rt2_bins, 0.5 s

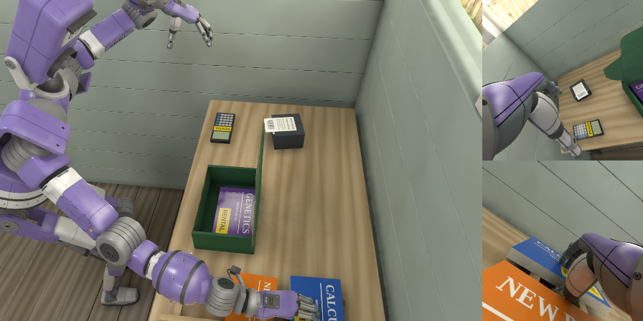R 701 -554 36, 56 -13 -82, 80 -18 58, 52, tips 15 13 124, 21 80 125, 4 81 125, -12 81 122. L 484 141 419, 0 0 -100, -100 0 0, 96, tips 15 12 123, 21 -106 124, 4 -106 125, -13 -107 122. Base. Camera 518 -870 984, 8 67 -74, 99 -13 -1

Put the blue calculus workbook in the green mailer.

0 128 128 128 128 128 128 167 128 133 128 128 125 128 128 126 128 128 122 128 128 128 128 128 128 128 0 128 128 128 128 128 128 128 128 128 128 128 128 128 128 128
